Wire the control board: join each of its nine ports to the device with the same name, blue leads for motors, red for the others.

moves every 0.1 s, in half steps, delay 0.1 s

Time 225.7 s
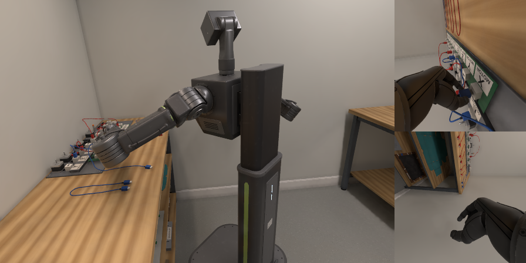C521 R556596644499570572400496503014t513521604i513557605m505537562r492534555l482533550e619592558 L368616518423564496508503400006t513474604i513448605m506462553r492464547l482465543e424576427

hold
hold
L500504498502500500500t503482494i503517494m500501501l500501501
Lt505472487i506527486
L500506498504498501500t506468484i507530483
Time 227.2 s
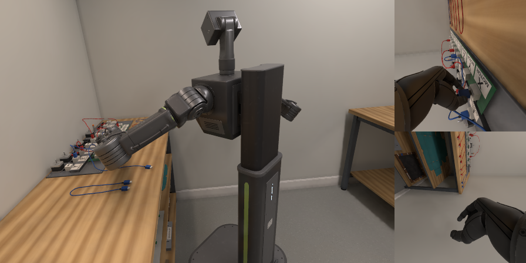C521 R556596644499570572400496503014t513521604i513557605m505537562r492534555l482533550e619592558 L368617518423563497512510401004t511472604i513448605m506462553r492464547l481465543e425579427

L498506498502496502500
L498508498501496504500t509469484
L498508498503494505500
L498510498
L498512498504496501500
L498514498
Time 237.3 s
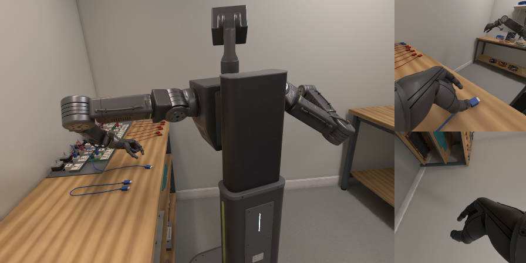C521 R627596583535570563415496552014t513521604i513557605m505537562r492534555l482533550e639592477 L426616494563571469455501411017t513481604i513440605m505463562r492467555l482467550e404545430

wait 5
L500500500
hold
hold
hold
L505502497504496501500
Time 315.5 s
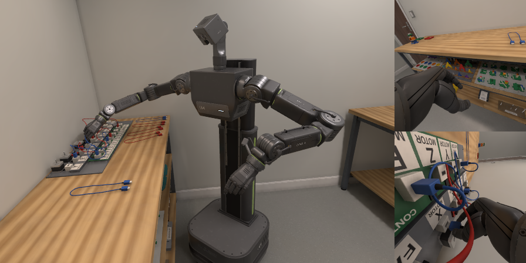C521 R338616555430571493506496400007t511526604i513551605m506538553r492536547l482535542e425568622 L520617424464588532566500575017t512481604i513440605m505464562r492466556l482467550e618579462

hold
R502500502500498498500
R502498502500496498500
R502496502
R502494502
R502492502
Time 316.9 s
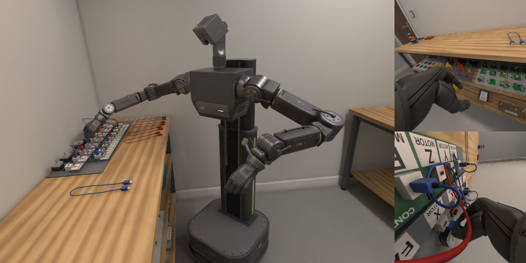C521 R338615555431572492507496400007t512526604i513551605m506538553r492536547l482535542e425568622 L520617424464588531566500575017t512481604i513440605m505464562r492466556l482467550e618579462

R504500501501506496500
R504502501
R504502503
R501502504502492498500
R501502504502482500500
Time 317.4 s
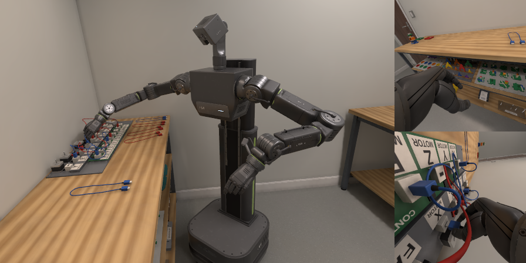C521 R339615555432573494505496400007t512526604i513551605m506538553r492536547l482535542e425566622 L520617424464588532566500575017t512481604i513440605m505464562r492466556l482467550e618579462

R502502502500492500500
R502502500500508500500e494478501
R502502500500526500500
R502502498500530500500
R503502496500514500500
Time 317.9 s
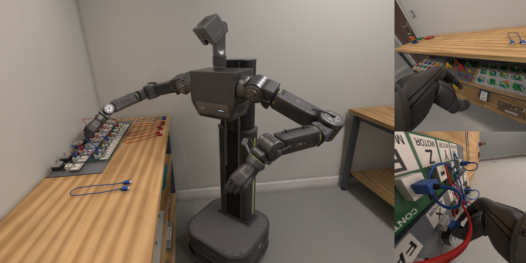C521 R338616556432574496502497400007t512526604i513551605m506538553r492536547l482535542e424565622 L520617424464588531566500575017t512481604i513440605m505464562r492466556l482467550e618579462

R503502496498496500500e496492497
R502502498498488500500
hold
hold
hold
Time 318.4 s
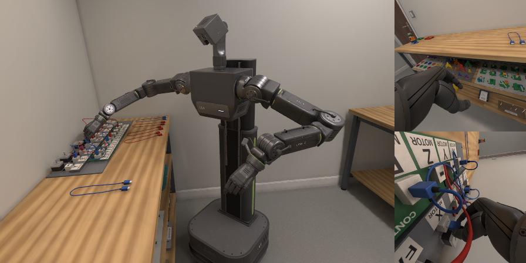C521 R339616555432574496502496400007t511526604i513551605m506538553r492536547l482535542e423561622 L520617424464588531566500575017t512481604i513440605m505464562r492466556l482467550e618579462

hold
hold
R501500506494488501500
R503500507487478504500
R503500507487488504500
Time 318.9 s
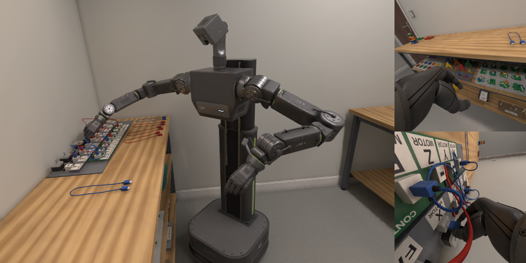C521 R339616556432573492506495400007t511526604i513551605m506538553r492536547l482535542e425566622 L520617423464588532566500575017t512481604i513440605m505464562r492466556l482467550e618579462

R504500503491506505500
R502500500497524504500
R502500498500530502500
R502502498498514500500e486448500
R505502497498496500500
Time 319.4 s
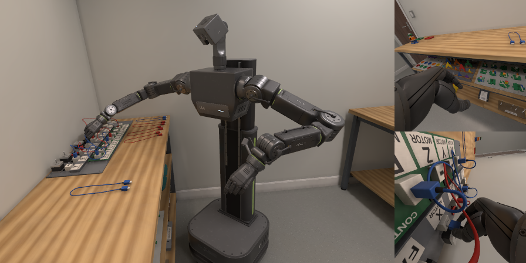C521 R339616556430572496497491400007t512526604i513551605m506538553r492536547l482535542e424561623 L521617423464588532566500575017t512481604i513440605m505464562r492466556l482467550e618579462

R504502499498488500500
R502502500
hold
hold
R502502500
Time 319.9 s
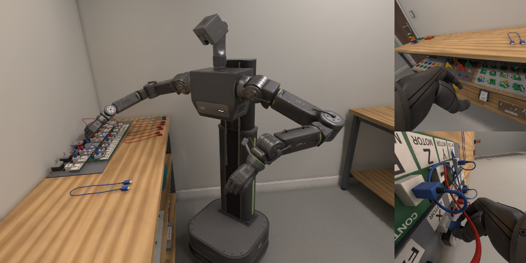C521 R339616556431572492502491400007t511526604i513551605m506538553r492536547l482535542e425564623 L520617424464588532566500575017t512481604i513440605m505464562r492466556l482467550e618579462

hold
hold
R502502500498500502500t504519494i504481493m500499501l500500501
R502502500496500501500t505529487i506471486r500500501
R502504500494502501500t506533484i504468482
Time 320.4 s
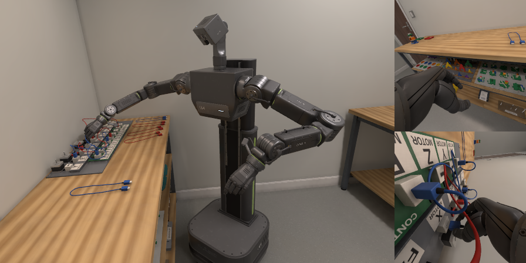C521 R339616555430571492502490401004t510528604i518551606m506537554r492536547l481535543e425565623 L521617423464588532566500575017t512481604i513440605m505464562r492466556l482467550e618579462

R501506504494504499500i502468481m500500499r500500499
R499506504494506499500t508532484i505467481r500500499
R499506504494506499500m500501499
R499506504494506499500t510533483
R499506504494506501500
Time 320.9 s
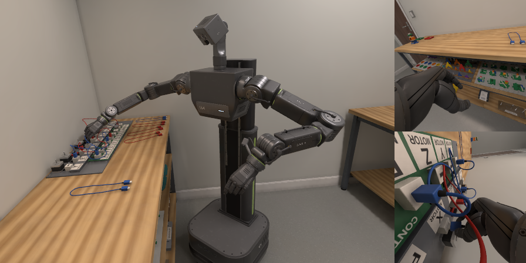C521 R339616555430571491498486401004t506529603i514551605m506538553r492536547l481535543e426566623 L521617423464588532566500575017t512481604i513440605m505464562r492466556l482467550e618579462

hold
R499506504498502500500
R499506504
hold
Ri507466480l500500499
hold
R501506504493502503500
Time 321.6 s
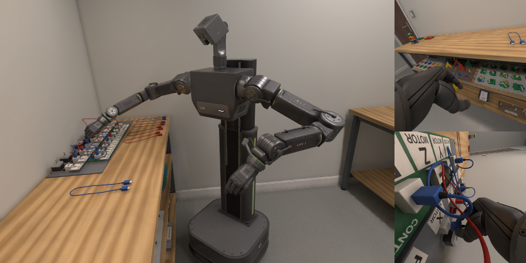C521 R339617555430571491496484401003t506529603i513551605m506538553r492536547l481535543e426566624 L521617423464588532566500575017t512481604i513440605m505464562r492466556l482467550e618579462

R501506506483506507500
R503508509478508509500
R501510508
R501510508489504502500
R499512506494504501500
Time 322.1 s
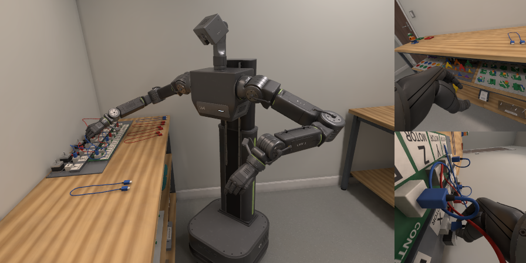C521 R339617556427567487494474404003t505529603i513551605m506538553r492536547l481535542e430574625 L521617423464588532566500575017t512481604i513440605m505464562r492466556l482467550e618579462

hold
R497514506496504499500
R497516506
R497516506496504497500
R497518506
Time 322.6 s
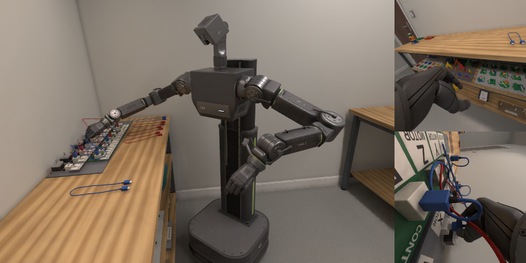C521 R339617556427567486492471405002t503531602i513552605m506538553r492536547l481535542e431577624 L521618423464588532566500575017t512481604i513440605m505464562r492466556l482467550e618579462

R497518508
R497518508498502500500t513529485
R497520508
hold
hold
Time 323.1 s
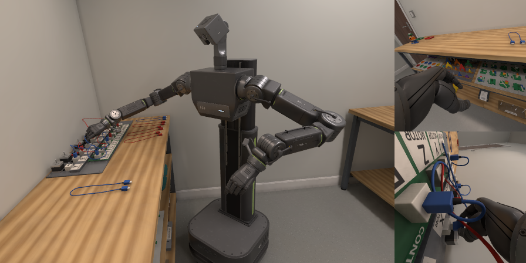C521 R339618556426566486490470405000t502533601i513553606m506538553r492536547l481535542e432578624 L521618423464588532566500575017t512481604i513440605m505464562r492466556l482467550e618579462

hold
hold
Rt519525488i507463480
hold
hold
hold
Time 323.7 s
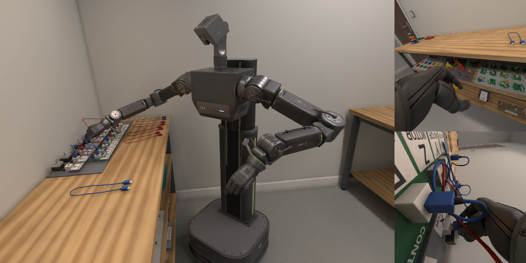C521 R339618556426566486490469405000t502534601i514555606m506538553r492536547l481535542e432578624 L521617423464588532566500575017t512481604i513440605m505464562r492466556l482467550e618579462

hold
hold
hold
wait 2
R495516507497500495500
R495516507491502494500
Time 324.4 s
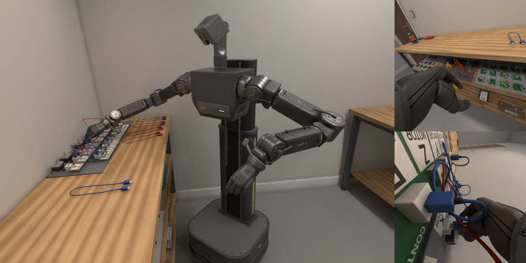C521 R339618556426566486490469405000t503535601i514555606m506538553r492536547l481535542e432579624 L521617423464588532566500575017t512481604i513440605m505464562r492466556l482467550e618579462

R495518507
R495520507
hold
R495522507
hold
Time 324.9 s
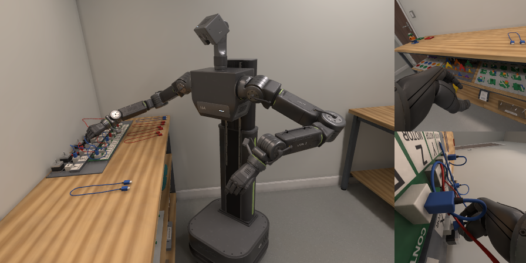C521 R339618556427567484489466407000t503535601i514555606m506538553r492536547l481535542e433582623 L521617423464588532566500575017t512481604i513440605m505464562r492466556l482467550e618579462

R495522505500500498500
hold
hold
hold
R495520505500500498500
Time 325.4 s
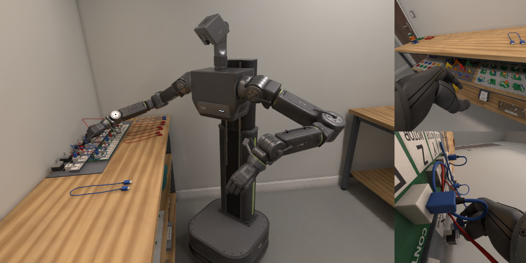C521 R339618556427566484489465407000t502536600i514556607m506538553r492536547l481535542e434582623 L521617423464588532566500575017t512481604i513440605m505464562r492466556l482467550e618579462

R495520507494502499500
R496522510483506503500
R496522510477510504500
R497522508479512503500
R495522507488514500500
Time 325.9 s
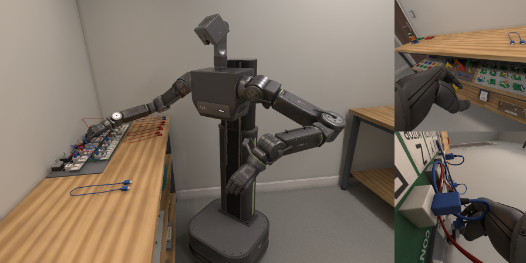C521 R340619556425564480487458410000t502537600i515556607m506538553r492536547l481535542e436588622 L521617423464588532566500575017t512481604i513440605m505464562r492466556l482467550e618579462

R495522505492514499500
R495524507
R495524507
R495524507498504500500
hold
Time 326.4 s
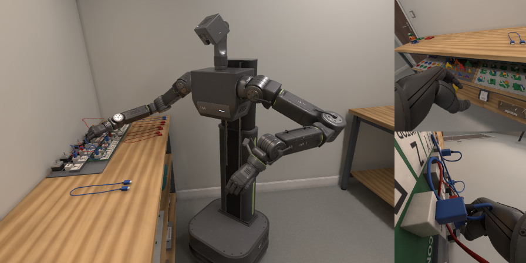C521 R340619556424563483481454413000t502539599i515557607m506538553r492536547l481535542e437588622 L521617423464588532566500575017t512481604i513440605m505464562r492466556l482467550e618579462

hold
hold
hold
R493516505t512500503i501479494m500498509r500498508l501498507
R495512505t512510498i502473490m500499506r500498506l501498505
R495508505t514519492i504464483m500500502r500500502l501500502
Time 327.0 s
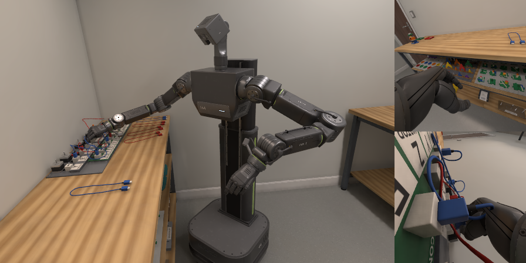C521 R339619557424563484480454414000t501538600i514558607m506536559r492534553l482533547e437588623 L521617423464588532566500575017t512481604i513440605m505464562r492466556l482467550e618579462

R497502504m500500497r500500498l501501498
R497498504r500500498
R497496504m500500497r500500498l500500498
R497496504
R499498504t514521490m500500498r500500498l500500498
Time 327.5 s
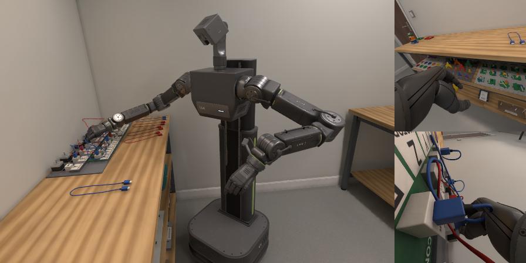C521 R339619557425564484480454413000t502537601i514557607m506537555r492534550l482534545e437586624 L521617423464588532566500575017t512481604i513440605m505464562r492466556l482467550e618579462

hold
Rt513523489m500501499r500501498l500501499
hold
hold
R499498504502498500500t512518493i503472488m500500499r499501499
R499496504506496499500t512513496i502476491
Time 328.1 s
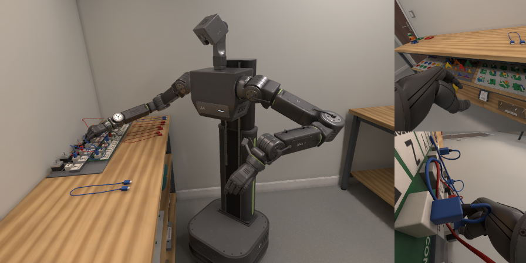C521 R339618557424563483480454414000t502536602i514556607m506538553r492535547l482535543e437586624 L520617423464588532566500575017t512481604i513440605m505464562r492466556l482467550e618579462

R499494504514492500500t511511497i501480493
R500492502520488499500t511510498i502483495
R500490500526484500500t508510497i502486496e470440507
R500490500531482499500t506510497i502488497
R500488498533480499500t504510497i501489497
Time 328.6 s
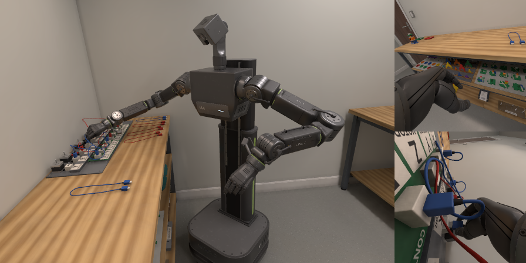C521 R339617557426565485485462409003t506530604i513554606m506537552r491536547l482535543e434579625 L520617424464588532566500575017t512481604i513440605m505464562r492466556l482467550e618579462

R500488500535480500500t503510497m500500501
R500486500535480500500t503509497i501490497r500500501
R500486500533482499500t503509498l500500501
R502488498529484499500m500500501
R502490498524486500500t504509498m500500502r500500501
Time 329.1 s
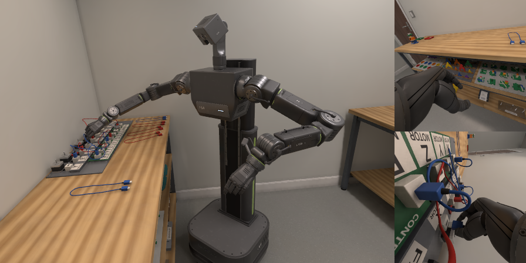C521 R339615557428568491499486401004t506529604i513554606m506537553r491536548l482535543e427564625 L520617424464588531566500575017t512481604i513440605m505464562r492466556l482467550e618579462

R502492500518490501500t504509498i501491498
R502494500512492500500
Rl501499501
hold
hold
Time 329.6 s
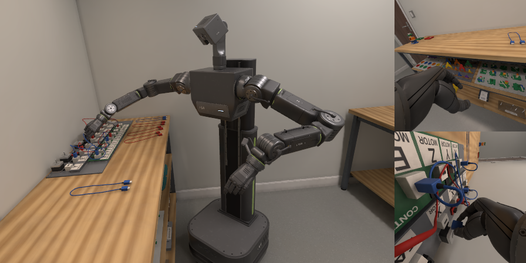C521 R339614557428569494505497400005t508529605i513554606m506537555r491536549l482535544e425561624 L520617424464588531566500575017t512481604i513440605m505464562r492466556l482467550e618579462

hold
R509460497498502489500
R518422491495504479500
R534388481495506467500
R549380476497508459500
R572396467495508455500
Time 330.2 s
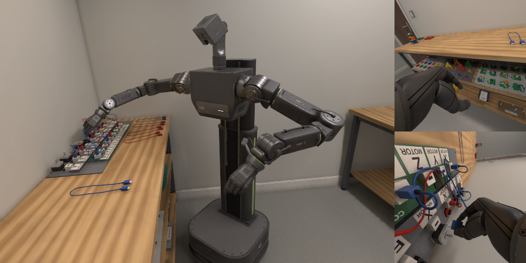C521 R341606555435575493504495400005t508529605i513554606m506537555r491536549l482534545e426560625 L520617424464588531566500575017t512481604i513440605m505464562r492466556l482467550e618579462

R594420459496508453500
R609444453494508452500
R618456451494508450500
R622464449494508450500
R622468447494508450500
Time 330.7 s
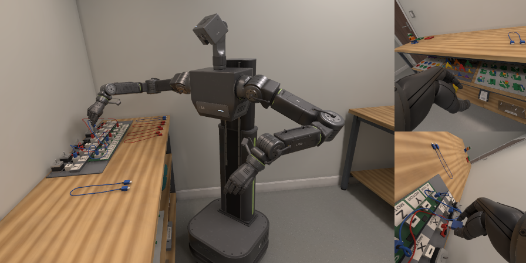C521 R359590547461592494496491400005t508529605i513554606m506537555r491536549l482534545e427559626 L520617424464588532566500575017t512481604i513440605m505464562r492466556l482467550e618579462

R622476449494508450500
R621486453494508450500e500492502
R618502461494510450500
R617516467494512448500
R614532472494514450500
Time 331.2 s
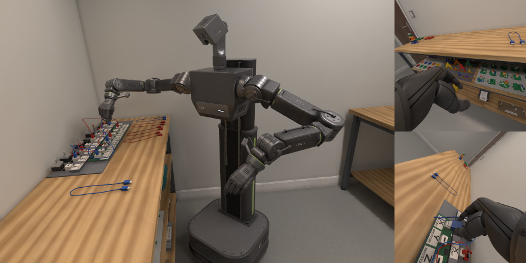C521 R383586538492599492486491401005t508529605i513554606m506537555r491536549l482534545e427559626 L520617423464588532566500575017t512481604i513440605m505464562r492466556l482467550e618579462

R611548478494516450500
R606566485494516450500
R603578491496518453500
R600590496496518453500e535542520
R600596498495520455500e539544521
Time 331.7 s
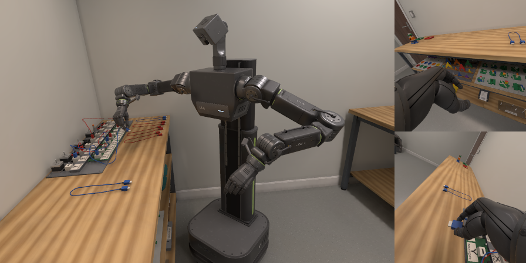C521 R408598533526596487472495404005t508529605i513554606m506537555r491536549l482534545e432565630 L520617423464588532566500575017t512481604i513440605m505464562r492466556l482467550e618579462

R595598500495520455500e537540518
R591596501497518457500
R579588501498516463500
R565580501499512471500
R542570501499508482500
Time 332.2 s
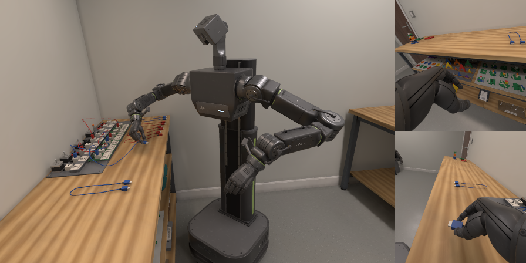C521 R425615533549585481460502408005t508529605i513554606m506537555r491536549l482534545e437571632 L520617423464588532566500575017t512481604i513440605m505464562r492466556l482467550e618579462

R524558502500504490500
R510540504
R504522503
R500510502
hold
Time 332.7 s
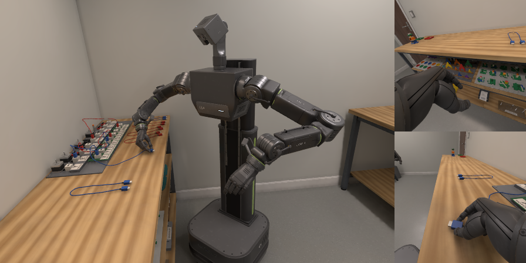C521 R431626533555580479457505410005t508529605i513554606m506537555r491536549l482534545e438573632 L520617423464588532566500575017t512481604i513440605m505464562r492466556l482467550e618579462

hold
hold
Rt502506498i501493498
Rt500502500i500498500
Rt500499500i500501500
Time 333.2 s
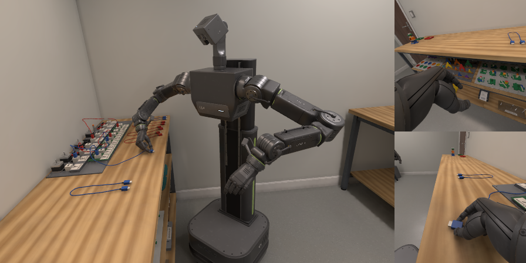C521 R430627533555581479457505410006t508528605i513555606m506537555r491536549l482534545e438573632 L520617423464588532566500575017t512481604i513440605m505464562r492466556l482467550e618579462

Rt500499500i500501500
Rt500498500i500502500
Rt500498500i500502500
Rt501494500i500505500m500500501r500500501l500500501
Rt503492500i500505499m500499504r500500502l500500502
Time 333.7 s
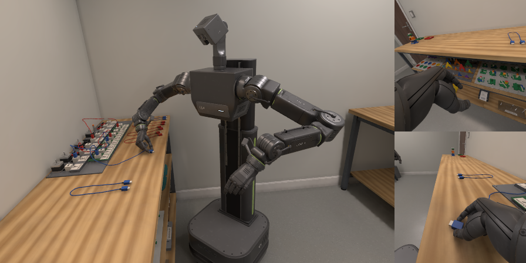C521 R430626533555581479457505410011t508524605i513558606m506537555r491536549l482534545e438573632 L520617423464588532566500575017t512481604i513440605m505464562r492466556l482467550e618579462

Rt504494500i500502499m500500505r500500503l500500503
Rm500500505r500499504
Ri500499500r500498503
Rm499500502r500499503l500500501
Rt501500500l500500501
hold
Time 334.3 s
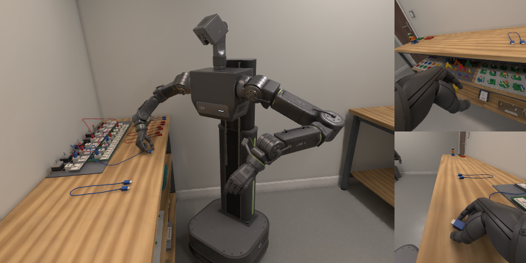C521 R430626533555581479457505410018t512519605i513560606m505537562r491534555l482534548e438573632 L520617423464588532566500575017t512481604i513440605m505464562r492466556l482467550e618579462

R500494502
R489478506
R476460512
R467450515
R467450515
R476464510
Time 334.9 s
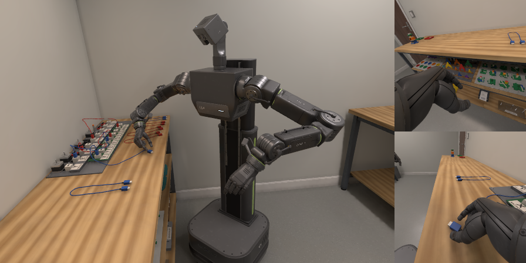C521 R427622534555581479457505410017t512519605i513560606m505537562r491534555l481534549e439573633 L520617423464588532566500575017t512481604i513440605m505464562r492466556l482467550e618579462

hold
R497492504
hold
R502498502
hold
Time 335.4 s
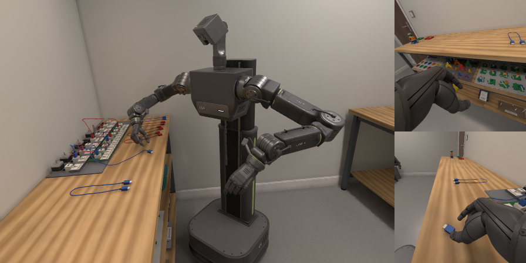C521 R424617535555581479457505410017t512519605i513560606m505537562r491534555l481534549e439573633 L520617423464588532566500575017t512481604i513440605m505464562r492466556l482467550e618579462

R497500504496506497500
R492504509493514495500
R490508512487520492500
R487510516486524489500
R487510516484524489500e544526515
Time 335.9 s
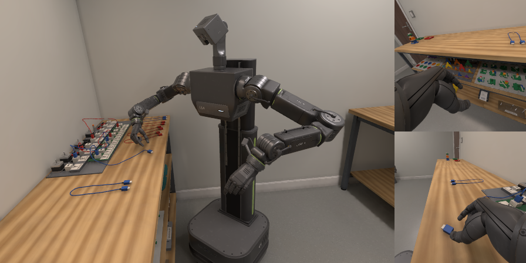C521 R423618536556578471451503413017t512519605i513560606m505537562r491534555l481534549e442575634 L520617423464588532566500575017t512481604i513440605m505464562r492466556l482467550e618579462

R489508514486522489500e538520513
R492506511489516492500e529516509
R495502505495510495500
hold
hold
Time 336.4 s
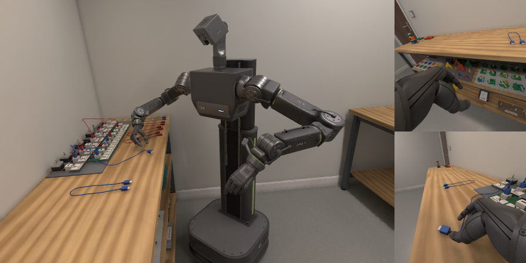C521 R421619538556572459441500419017t512519605i513560606m505537562r491534555l481534549e450579637 L521617424464588532566500575017t512481604i513440605m505464562r492466556l482467550e618579462

R502500502
hold
R504502501
R516518490
R530536481500502500500
R537544476
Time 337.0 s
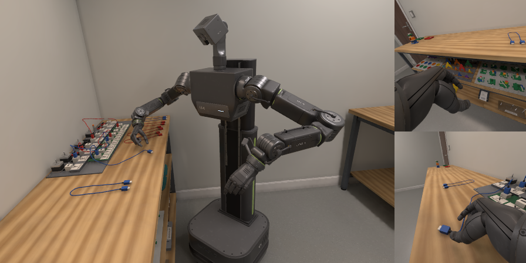C521 R422620537556572459441500420017t512519605i513560606m505537562r491534555l481534549e450579637 L520617424464588532566500575017t512481604i513440605m505464562r492466556l482467550e618579462

R534540477
R525528484
R514516490
hold
hold
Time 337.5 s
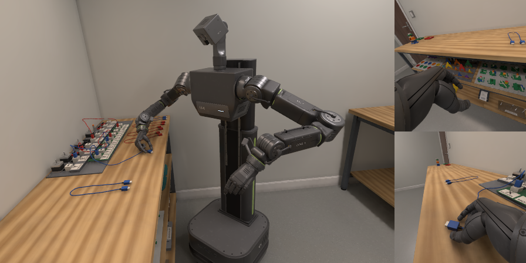C521 R427627533556572458440500420017t512519605i513560606m505537562r491534555l481534549e449581635 L520617423464588532566500575017t512481604i513440605m505464562r492466556l482467550e618579462

R502500500
hold
Rt500501499
hold
Rt500506500i500494500l501499501
Rt500504500
Rt500504500i500493499
Rt499504500i500493500
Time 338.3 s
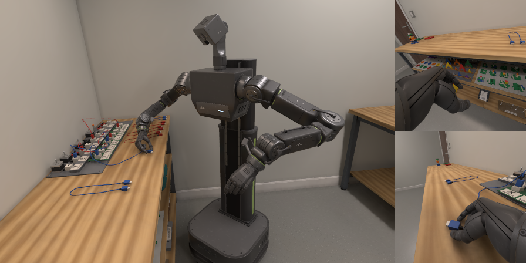C521 R428627533556572458440500420011t513523605i513556606m505537562r491534555l482533550e449581635 L520617423464588532566500575017t512481604i513440605m505464562r492466556l482467550e618579462

hold
Rt499500500i500499500
Rt500505499i501495498
Rt501509497i502490496m500500497r500500497l500500498
Rt501510497
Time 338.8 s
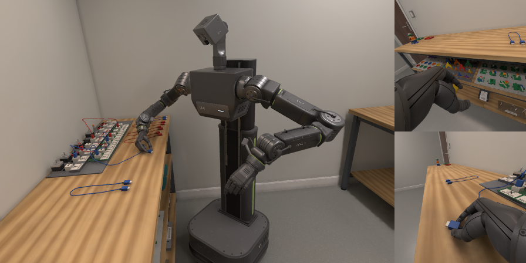C521 R428627533556572458440500420008t513524605i513551606m505537562r491534555l482533550e449581635 L521617423464588532566500575017t512481604i513440605m505464562r492466556l482467550e618579462

Rt501512497i501489497l501500498
Rt500509498i500493498m500500497r500500498l501500498
Rt500505499i500495499r500500498
Rm500500497r500500498l500500498
Rm500500499r500501499l500501499
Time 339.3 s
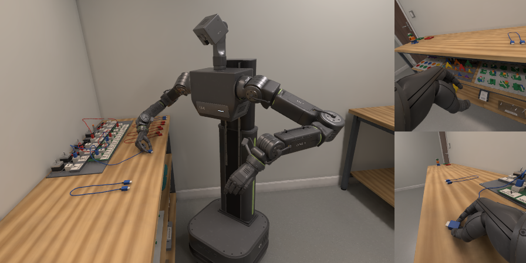C521 R428627533556572458440500420007t513525605i513551606m505537557r492534551l483533546e449581635 L521617423464588532566500575017t512481604i513440605m505464562r492466556l482467550e618579462

R502488502
R502466502
R502446502500500502500
R502434500
R504444501e507494505
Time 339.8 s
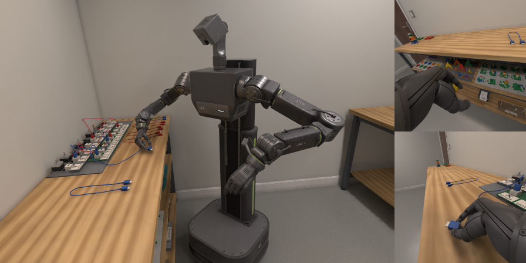C521 R428622533555572458440500420007t513525605i513551606m505537556r492535551l482534545e449580636 L520617424464588532566500575017t512481604i513440605m505464562r492466556l482467550e618579462

R502462500t501507498i501493498
Rt501508498i501492498r500500499
Rt501505499i501494498
Rt500505499
hold
